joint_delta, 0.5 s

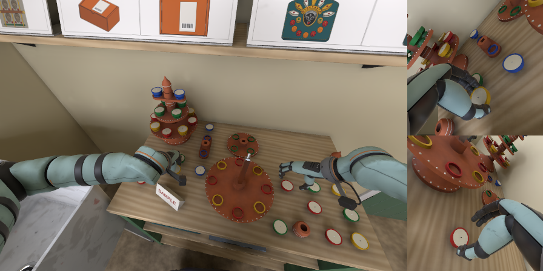R joints 26 79 -25 124 93 -58 10, 437 -258 817, 0 0 -100, 64 77 0, 49, tips 12 8 104, 18 70 105, 3 70 105. L joints 63 56 -64 128 63 -100 110, 467 123 808, 0 0 -100, -99 10 0, 32, tips 13 -18 104, 18 -62 105, 3 -63 105. Torso joints 176. Base. Camera 192 5 1290, 67 5 -74, 6 -100 -1

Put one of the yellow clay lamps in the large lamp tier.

R500500500500500500500501t500500500i500500500m500500500 L647394514472662395539485t501490498i500507499m500504499 B500500500
